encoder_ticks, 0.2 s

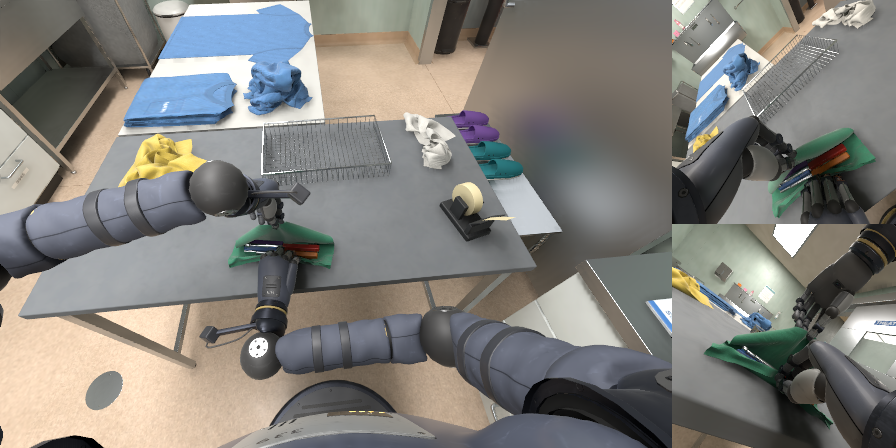R joints 29 0 -91 90 -53 -98 92, 445 93 860, 70 -9 -71, 70 -8 71, 0, tips 15 47 123, 21 55 125, 4 50 125, -13 46 122, -28 49 109. L joints 68 40 -80 121 42 -82 72, 485 85 958, -6 -2 -100, -99 15 5, 0, tips 17 -42 125, 26 -51 126, 4 -50 125, -13 -47 122, -28 -49 109. Torso joints 735. Base. Head -6 54. Camera 123 -7 1437, 58 -6 -81, -10 -99 0
2373,2050,1013,3071,1441,936,3089,0,15,47,123,21,55,125,4,50,125,-13,46,122,-28,49,109,2821,2500,1134,3426,2522,1118,2868,0,17,-42,125,26,-51,126,4,-50,125,-13,-47,122,-28,-49,109,735,0,0,2048,1982,2666

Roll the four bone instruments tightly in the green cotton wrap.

2373,2050,1013,3071,1442,937,3089,0,17,65,114,20,43,120,5,45,122,-13,46,122,-28,49,109,2817,2496,1132,3415,2489,1133,2868,0,17,-65,115,20,-37,120,5,-45,122,-13,-48,122,-28,-49,109,735,0,0,2048,1980,2665
